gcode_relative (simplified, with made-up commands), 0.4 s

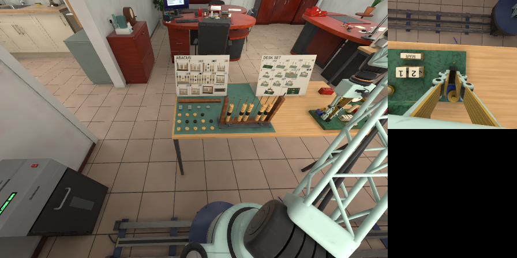R 679 -694 809, -13 0 -99, 6 100 0, 19. Base. Camera 55 211 1447, 62 1 -79, 1 -100 0

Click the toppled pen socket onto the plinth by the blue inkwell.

G91 G1 X-0.1 Y0.0 Z43.6 A0.0 B-1.0 C0.0 S11.2
